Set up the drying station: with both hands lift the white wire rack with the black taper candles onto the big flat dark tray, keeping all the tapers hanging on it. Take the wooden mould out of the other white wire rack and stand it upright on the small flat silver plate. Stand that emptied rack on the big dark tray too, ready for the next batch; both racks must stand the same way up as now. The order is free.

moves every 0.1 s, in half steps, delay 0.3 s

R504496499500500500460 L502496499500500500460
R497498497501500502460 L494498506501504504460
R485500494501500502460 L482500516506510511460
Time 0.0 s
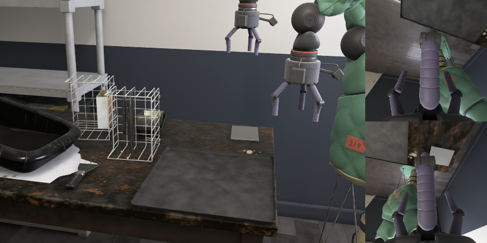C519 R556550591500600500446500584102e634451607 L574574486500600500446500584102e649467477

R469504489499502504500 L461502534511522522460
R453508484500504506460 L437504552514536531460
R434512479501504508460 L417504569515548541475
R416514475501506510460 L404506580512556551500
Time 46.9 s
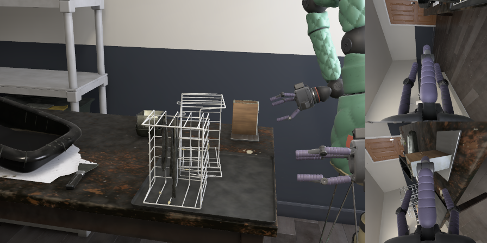C519 R596605611408537514540580544087e634504638 L559578422405516525526585546045e664498431

hold
hold
hold
hold
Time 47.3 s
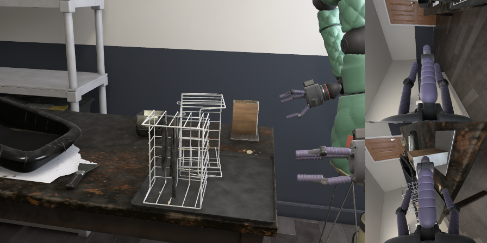C519 R601603610408537514539580544087e641503639 L559578421405516525526585546045e664498431

hold
hold
hold
hold
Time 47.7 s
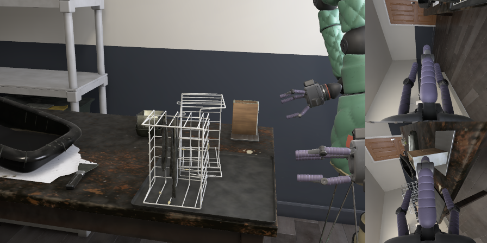C519 R601603610408537514539580544087e641503639 L559578422405516525526585546045e664498431

hold
hold
hold
hold
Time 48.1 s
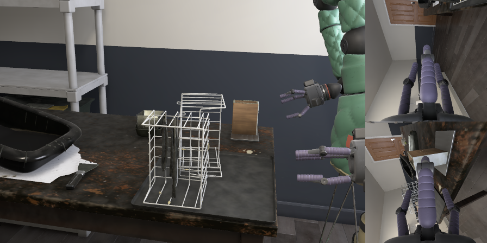C519 R601603610408537514539580544087e641503639 L559578422405516525526585546045e664498431

done
